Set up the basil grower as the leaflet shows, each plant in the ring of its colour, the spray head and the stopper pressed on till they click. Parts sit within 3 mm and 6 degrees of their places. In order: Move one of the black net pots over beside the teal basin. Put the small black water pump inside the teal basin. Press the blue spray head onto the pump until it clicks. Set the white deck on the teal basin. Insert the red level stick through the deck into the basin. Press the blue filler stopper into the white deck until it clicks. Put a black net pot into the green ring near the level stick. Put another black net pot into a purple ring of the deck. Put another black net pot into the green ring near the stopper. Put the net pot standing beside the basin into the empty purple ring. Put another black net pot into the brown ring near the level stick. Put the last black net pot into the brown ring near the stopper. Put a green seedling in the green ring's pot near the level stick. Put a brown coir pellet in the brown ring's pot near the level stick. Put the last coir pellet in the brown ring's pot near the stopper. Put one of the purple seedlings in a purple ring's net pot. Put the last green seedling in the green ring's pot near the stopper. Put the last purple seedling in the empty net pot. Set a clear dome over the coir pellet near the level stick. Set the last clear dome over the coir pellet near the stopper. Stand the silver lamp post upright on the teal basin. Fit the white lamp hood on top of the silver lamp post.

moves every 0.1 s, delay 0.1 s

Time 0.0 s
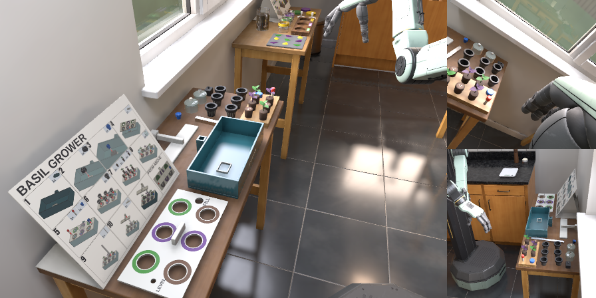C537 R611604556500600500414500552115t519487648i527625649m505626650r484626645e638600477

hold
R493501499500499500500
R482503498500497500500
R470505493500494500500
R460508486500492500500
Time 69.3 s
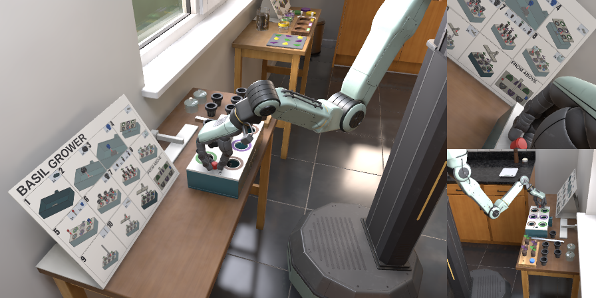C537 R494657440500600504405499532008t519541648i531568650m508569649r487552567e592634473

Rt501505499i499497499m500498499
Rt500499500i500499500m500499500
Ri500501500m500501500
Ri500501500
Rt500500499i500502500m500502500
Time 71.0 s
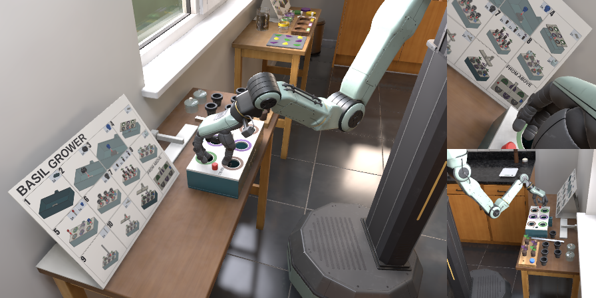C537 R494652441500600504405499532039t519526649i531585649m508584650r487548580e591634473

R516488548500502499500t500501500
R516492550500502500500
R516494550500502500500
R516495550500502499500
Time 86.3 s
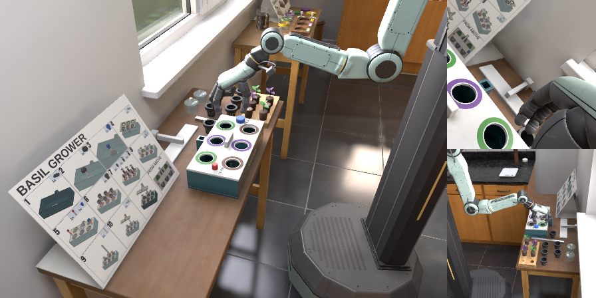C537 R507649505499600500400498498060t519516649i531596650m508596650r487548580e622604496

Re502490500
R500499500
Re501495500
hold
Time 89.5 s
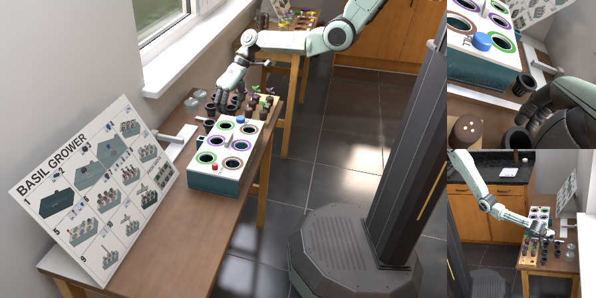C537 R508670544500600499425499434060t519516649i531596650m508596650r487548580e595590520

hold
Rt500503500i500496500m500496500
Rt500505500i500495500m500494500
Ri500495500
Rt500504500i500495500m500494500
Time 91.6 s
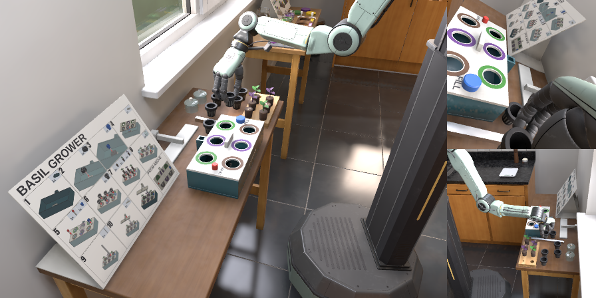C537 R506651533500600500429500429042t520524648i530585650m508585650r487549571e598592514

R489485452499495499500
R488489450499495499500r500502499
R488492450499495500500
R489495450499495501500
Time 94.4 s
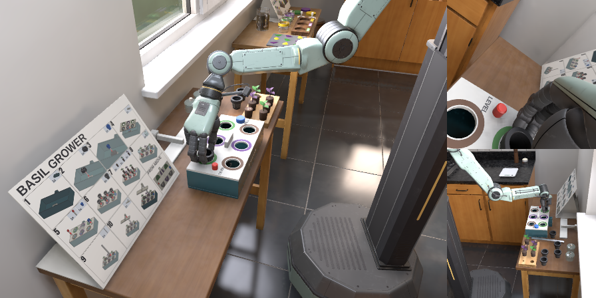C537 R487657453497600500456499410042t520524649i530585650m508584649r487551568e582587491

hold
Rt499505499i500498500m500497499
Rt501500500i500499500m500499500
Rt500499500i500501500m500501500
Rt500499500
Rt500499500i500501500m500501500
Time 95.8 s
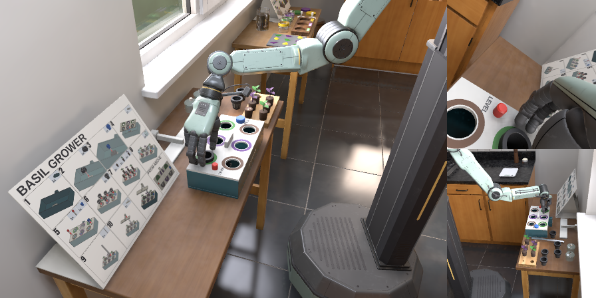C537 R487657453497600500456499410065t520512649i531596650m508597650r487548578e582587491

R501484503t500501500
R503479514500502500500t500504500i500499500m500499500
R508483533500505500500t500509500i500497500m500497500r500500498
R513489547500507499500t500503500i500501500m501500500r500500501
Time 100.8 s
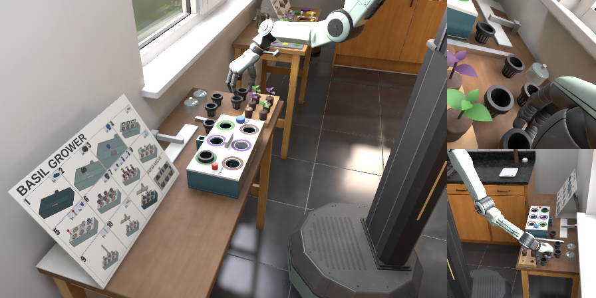C537 R520670579500600500407500464045t520521649i531587650m508584650r487549580e600587532

R499498500t500512498m500496498
R499489499500499499500i499495499m500495499r500500496
R499479496500497499500t501510499i500494499r500500497
R497468488500495500500r500500497
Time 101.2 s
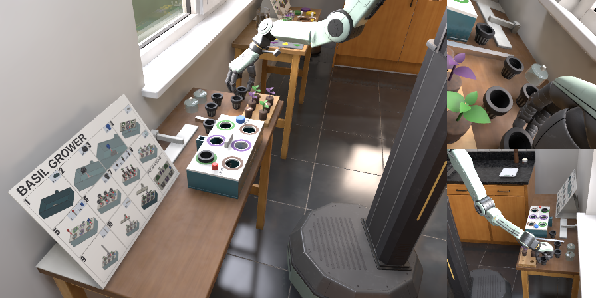C537 R520668579500600500407500464042t519524648i531586650m508585649r487549576e600588531

R495462478500493500500r500501497
R493464468500491500500
R491471460499491500500i499495499r500501497
R489478455499491500500
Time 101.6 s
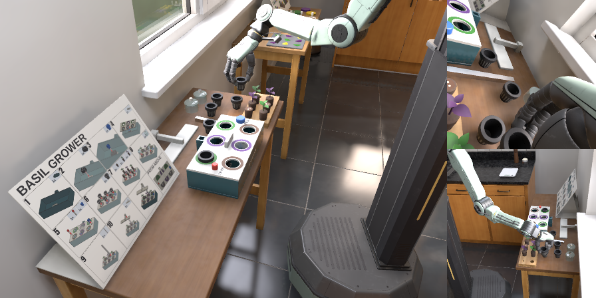C537 R518652570500600501411500454041t519524649i531585650m508584650r487549572e601590525

R488484452499491499500r500501497
R488487450499491499500
R488491449499491500500
R487493449499491500500r500501499
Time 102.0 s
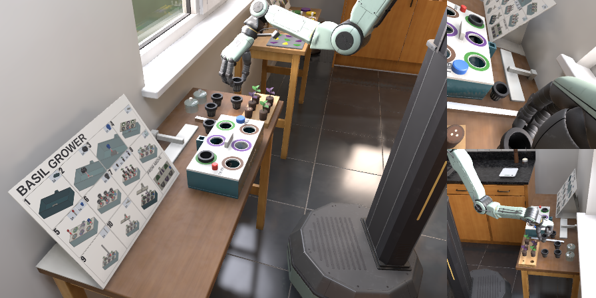C537 R513644549501600501418501442041t519524649i531585650m508584650r487550568e602593517

R488495449499491500500
R488497450499491500500
R488498450499491500500
R488498449499491501500
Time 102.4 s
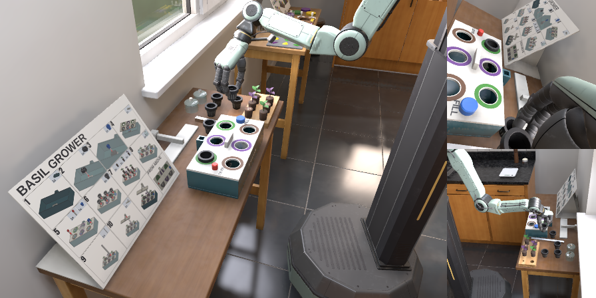C537 R507642527501600501427501432041t519524649i531585650m508584650r487551568e601594510

R487499449499491501500
R487500450499491500500
R488500450499491500500
R488502449499492501500
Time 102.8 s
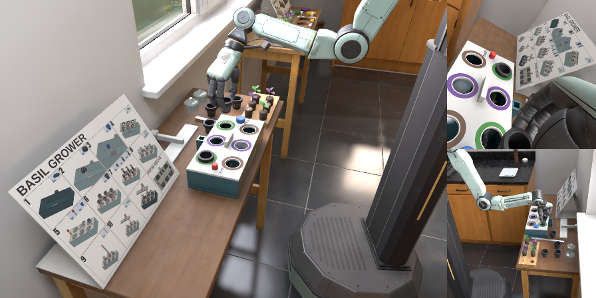C537 R502641504501600501437501422041t519524649i531585650m508584650r487551568e598594505

R488504450499492501500
R489506456499492500500
R491508464499493500500
R494511478499496501500
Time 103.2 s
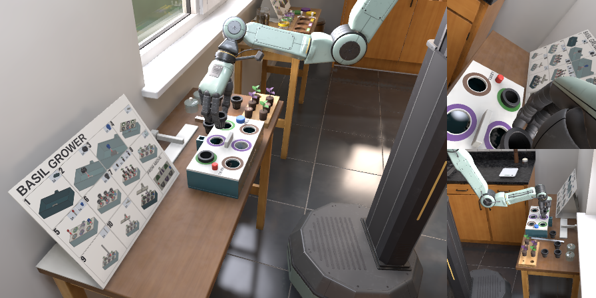C537 R497643482501600501448501415041t519524649i531585650m508584650r487551568e593592500

R497512491499498501500
R499508498t502510498
hold
R500500501
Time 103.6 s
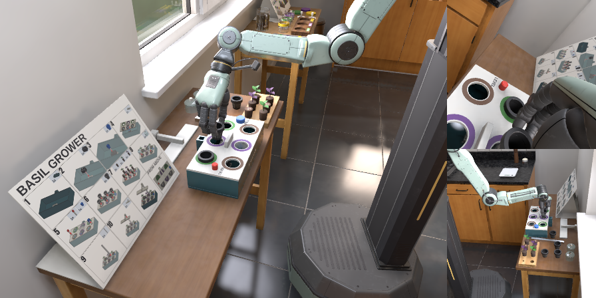C537 R495648475500600500452500412041t520524649i531585650m508584650r487551568e591591498

hold
R500501500
R499507500500498501500
R499514501499496502500
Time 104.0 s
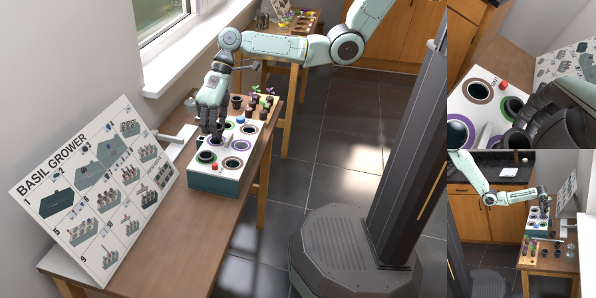C537 R495648476500600500452500412041t520524648i531586650m508584650r487551568e591591498

R499517501
R499517500
R500513500
R501509500
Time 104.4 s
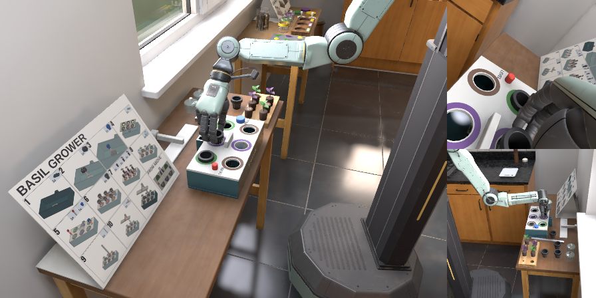C537 R494656476499600499455499411041t520524648i531586650m508584650r487551568e590591499

hold
hold
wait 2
Rt500505499i500497499m500498499
Rt499500500i500499500m500500501
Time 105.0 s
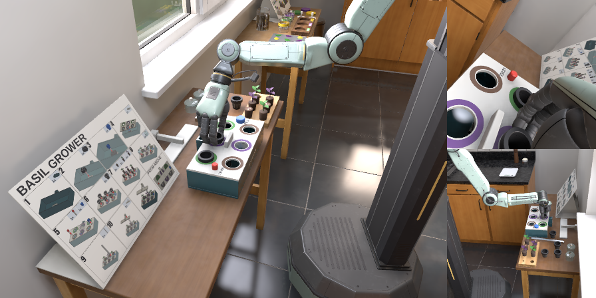C537 R494657476498600499455499411041t520524648i531586650m508584650r487551568e590591499

Rt500499500i500501500m500501500
Rm500501500
Rt500499500i500501500m500501499
Ri500501500m500501500
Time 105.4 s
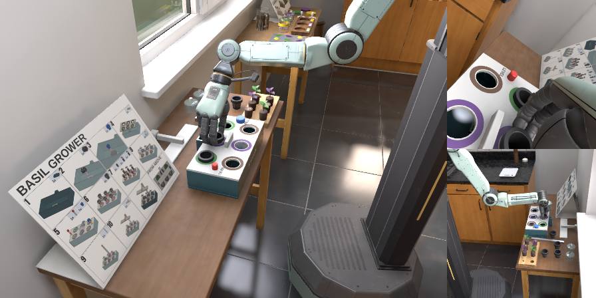C537 R494657476498600499455499411045t520523648i531587650m508586650r487551568e590591499

Rt500495500i500506500m500506500r500500501
Rt500491500i500509500m500510500r500498505
Rt500490500r500499506
Rt500494500r500499506
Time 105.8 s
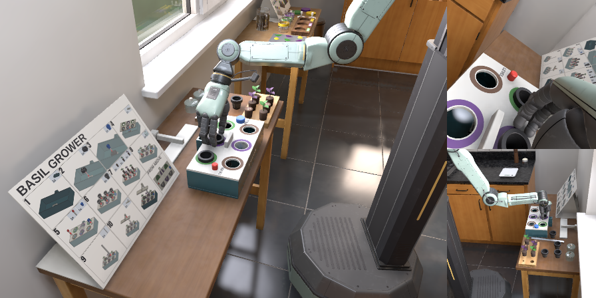C537 R494657476498600499455499411054t520518648i531593650m508591650r487551569e590591499

Rt500499500r500499506
Rt500502500r500499506
R500495500r500499504
R500485501
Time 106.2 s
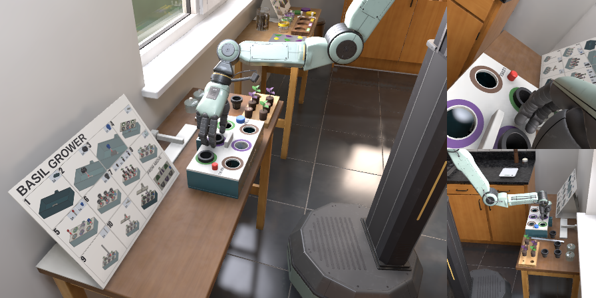C537 R494657476498600499455499411064t520513648i531596650m508596650r487549577e590591499

R503480512t500501500
R507483530t499501500r500500501
R510490543
R511496549500501499500
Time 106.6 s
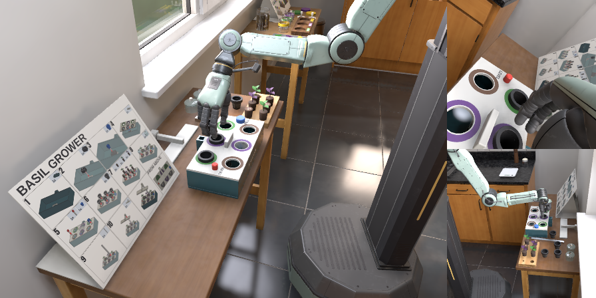C537 R495651480498600499455499411062t520515648i531596650m508596650r487549579e592592500

R511500550t500501500
R511502549
R511503550501500499500
R511504551501501499500
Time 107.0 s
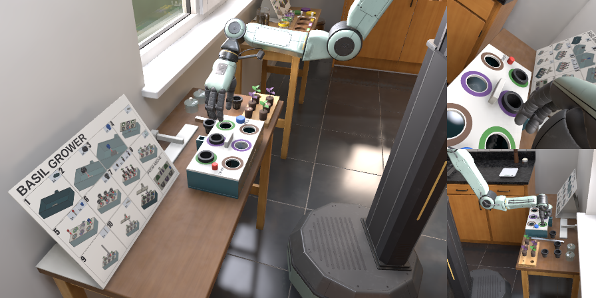C537 R501649504498600499454498411061t519516648i531596650m508596650r487549580e593592507

R511504551
R511504551
R512506550501501499500
R511506549
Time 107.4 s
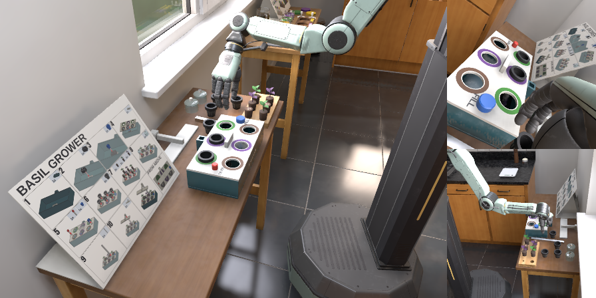C537 R506651527499600499453498412061t519516648i531596650m508596650r487549580e592590516

R511507549
R511508549
R511511545501501499500
R509513539
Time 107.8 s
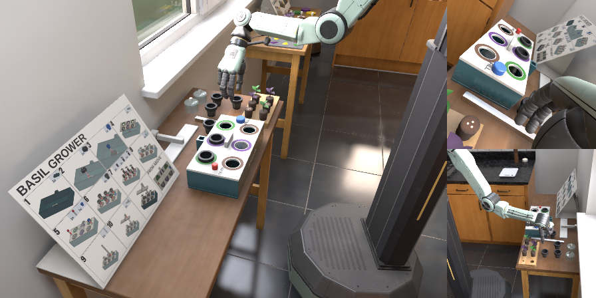C537 R511654546499600499452499412061t519516648i531596650m508596650r487549580e589585527

R506514528
R503513513
R501510504
R500504501
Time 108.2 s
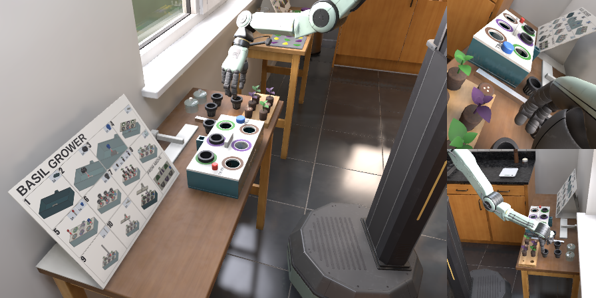C537 R514661561500600499452499413061t519516648i531596650m508596650r487549580e586580535

hold
R500500499
hold
hold
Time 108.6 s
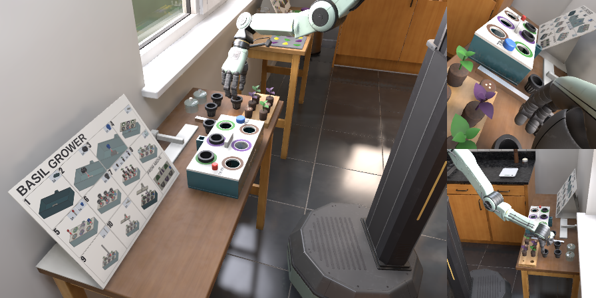C537 R514662562500600500452500413061t519516648i531596650m508596650r487549580e586580536

R500510500
R499520500
R499519501
R499513501500500500500
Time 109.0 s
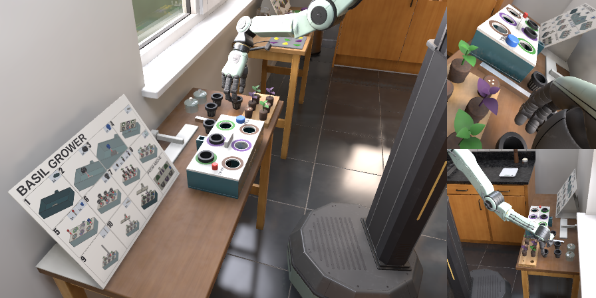C537 R515666561500600500452500413061t519516648i531596650m508596650r487549580e584578537

R500507500
hold
hold
Rt500502500i500498500m500498500
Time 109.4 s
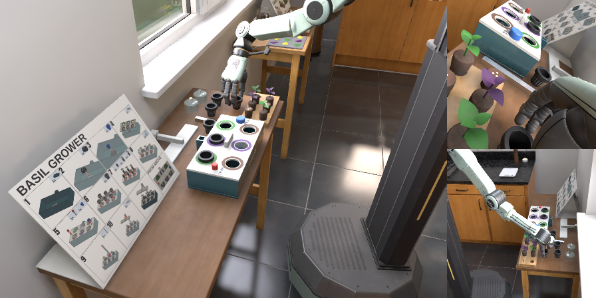C537 R514670562500600500452500413061t519516648i531596650m508596650r487549580e582576539

Rt500505500i500495500m500495500
hold
Rt500504500i500495500m500495500
Rt500504500i500495500m500495500
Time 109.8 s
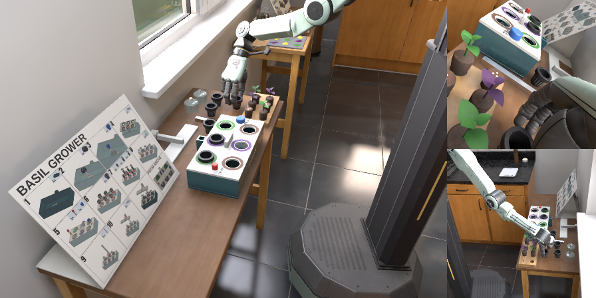C537 R514670562500600500452500413053t519520648i531592650m508592650r487549580e582576539

Ri500495500m500495500
Rt500504500i500495500m500495500
Rt500504500i500495500m500495500
Rt500499500i500495500m501500500
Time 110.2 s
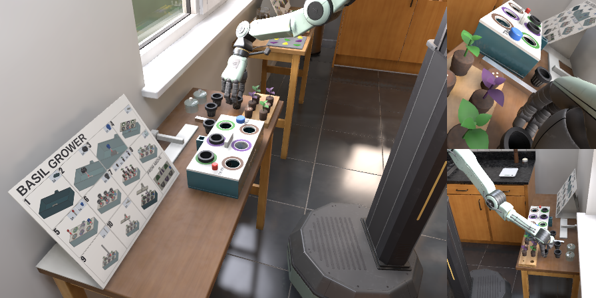C537 R514670562500600500452500413046t519523649i531587650m508587650r487549580e582576539

Rt500503500i499499500m500499500r500500499
Rt501508499i499499499m500498499r500500497
Rt501512498i499497499m500495498r500500496
R500499499
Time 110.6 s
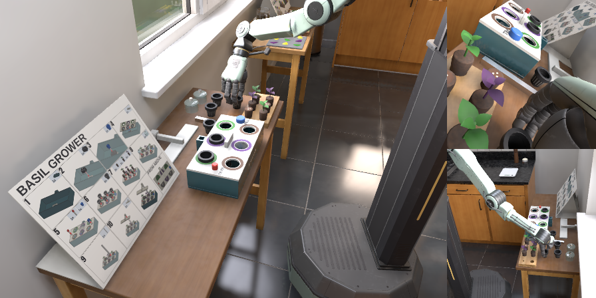C537 R514670562500600500452500413044t519523649i531586650m508586650r487549579e582576539

R500490497i499494499m500494498r500500497
R499480494500499500500r500500497
R497475484500498500500r500500497
R495474474500497500500t500510499m500495499r500500497
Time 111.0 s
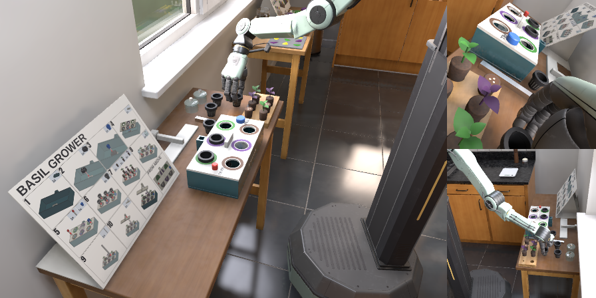C537 R514665560500600500452500412042t520524648i531585650m508585649r487549575e584579536

R494476465500497500500i500495499r500501497
R492477458500497500500
R491480453499496499500r500501497
R491482451499496499500
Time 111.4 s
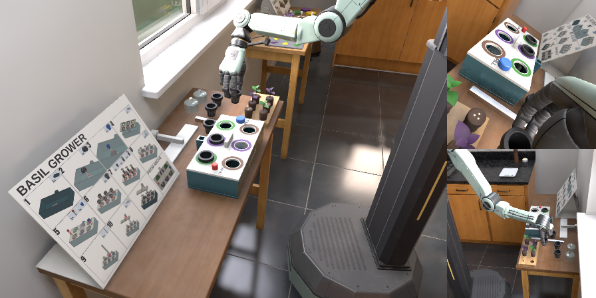C537 R511654546500600501456501410042t519524649i531585650m508585650r487550571e589586525

R491485450499496500500
R491486450499496500500r500501498
R491488450499496500500
R490489449500496500500
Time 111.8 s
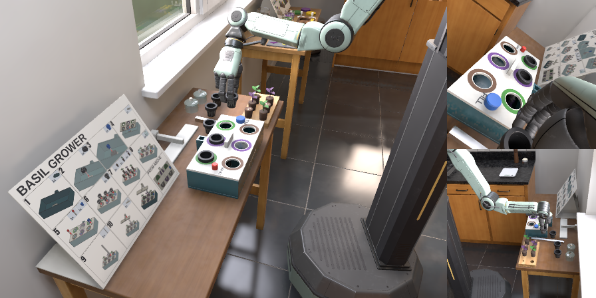C537 R507647524500600501462501408042t519524649i531585650m508585650r487550568e591589515

R491493452500497500500
R492498458499497501500
R495505470
R497510485499499500500
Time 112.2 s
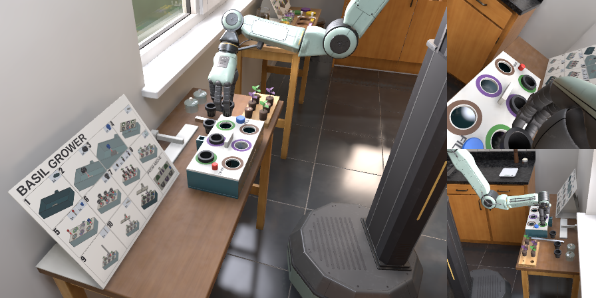C537 R503644502500600501467501406042t519524649i531585650m508585650r487551567e590590507

R499510495499499500500
hold
R500501500
hold
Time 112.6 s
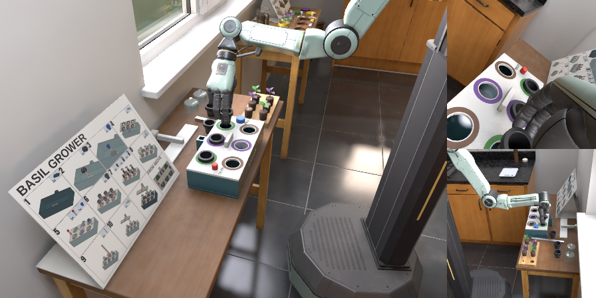C537 R502648498500600501468501405042t519524649i531585650m508585650r487551567e590590506

hold
hold
R500507501500497500500
R499515500500495501500
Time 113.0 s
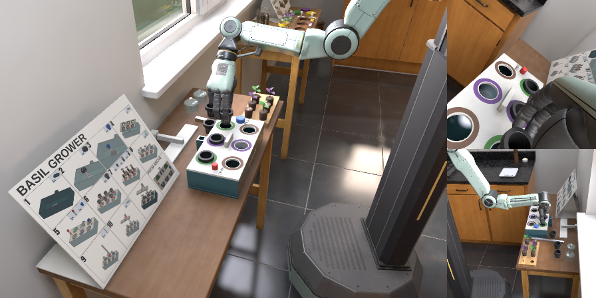C537 R502648498500600500468500405042t519524649i531585650m508585650r487551567e590590506

R499517500
R500516500501499500500
R500513500
R500508500
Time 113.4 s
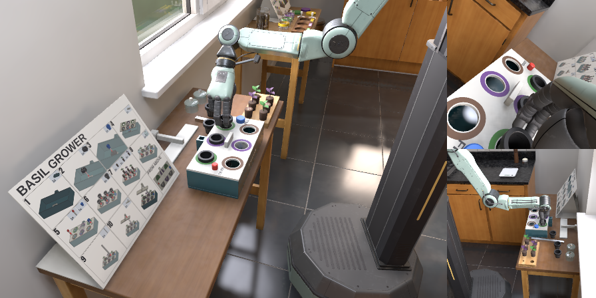C537 R502654498499600500472500404042t519524649i531585650m508585650r487551567e589590506

R500503500
R500501500
Rt502510498r500501500
hold
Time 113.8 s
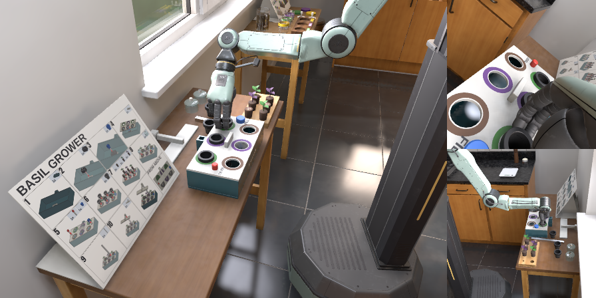C537 R502657498500600501472501404042t519524649i531585650m508585650r487551567e588590506

Rt501508499i499496500m500496500
Rt500503500i500499500m500499500r500499500
Rt499500500i500500499m500501500
Rt499499500i500501500
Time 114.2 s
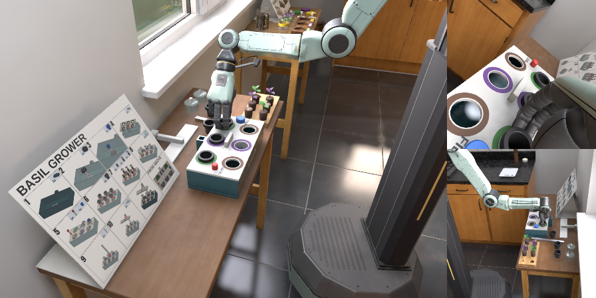C537 R502657498500600501472501404042t520524649i531585650m508586650r487552567e588590506

Ri500501500
Rt500499500i500501500m500501500
Rt500497500i500503500m500503500
Rt500493500i500508500m500508500r500499504
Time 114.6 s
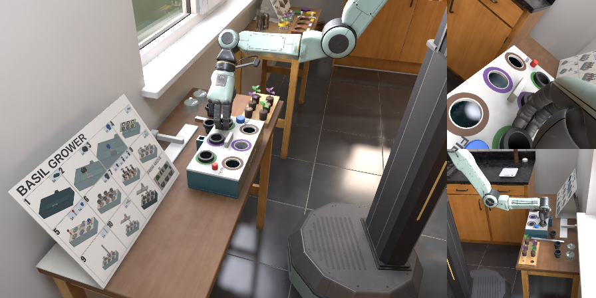C537 R502657498500600501472501404045t519522649i531587650m508587650r487551567e588590506

Ri500509500m500510500r500499506
Rt500496500m500507500r500497508
Rr500499507
Rm500501500r500499506
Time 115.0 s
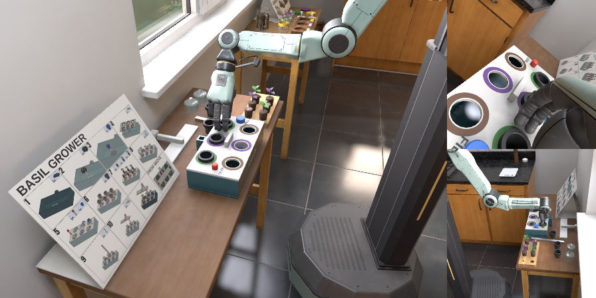C537 R502657498500600501472501404061t519516649i531596650m509596650r487549573e588590506

R500498500t501500500i499500500
R500490500m499501500r500500502
R499483502m499500500
R490483512500504500500m500499500
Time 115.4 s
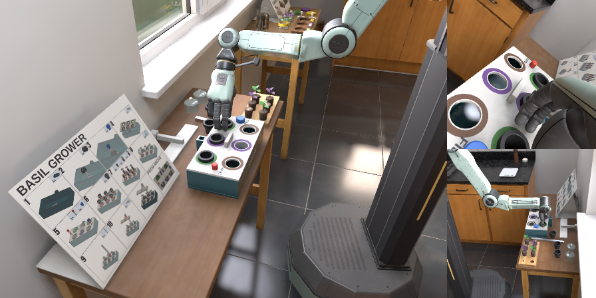C537 R502655498499600501472501404062t519515649i531596650m508597650r487548579e589590506

R481488524499508500500
R475501532499510499500
R474513533500510499500
R478520527500509500500
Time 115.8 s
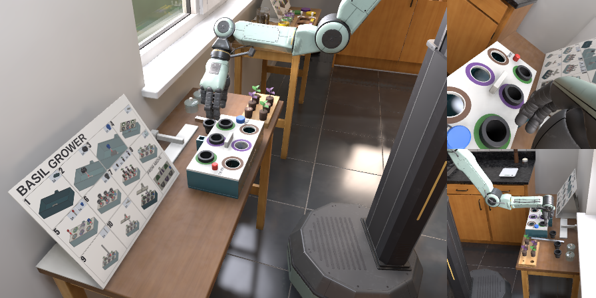C537 R495651507500600500463500407062t520516649i530596650m508596650r487548579e583586511

R485522519500508501500
R493519509501506501500
R498514503
R500508500
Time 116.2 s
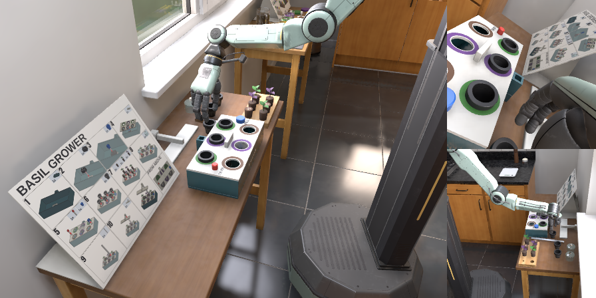C537 R488660516501600500452500412061t520516649i530596650m508596650r487548579e575581516

hold
hold
hold
R500511499
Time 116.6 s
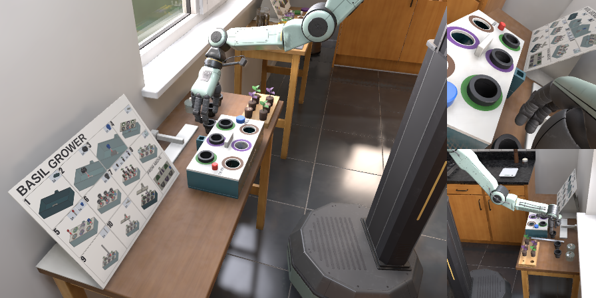C537 R488662516500600500452500412061t520516649i530596650m508596650r487548579e575581516

R500520499
R500519500499500500500
R500514500
R500507500
